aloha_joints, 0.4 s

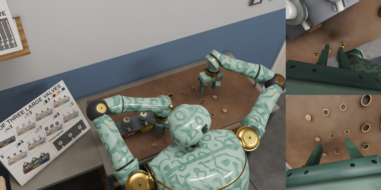R joints 133 62 -100 113 -115 121 11, 479 -302 147, 0 0 -100, 3 100 0, 62. L joints 137 14 -105 121 137 -83 84, 378 15 87, 0 1 -100, -63 -77 -1, 25. Torso joints 178. Base. Camera -317 419 1348, 58 -26 -78, -40 -91 1
[2.389, 0.240, -1.835, 2.109, 2.387, -1.456, 1.459, 0.22, 2.322, 1.085, -1.738, 1.967, -2.005, 2.115, 0.193, 0.57, 0.178, 0.000, 0.000, 0.000]

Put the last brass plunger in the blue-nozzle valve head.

[2.361, 0.148, -1.829, 2.120, 2.325, -1.399, 1.545, 0.22, 2.324, 1.087, -1.737, 1.970, -2.005, 2.117, 0.194, 0.57, 0.177, 0.000, 0.000, 0.000]
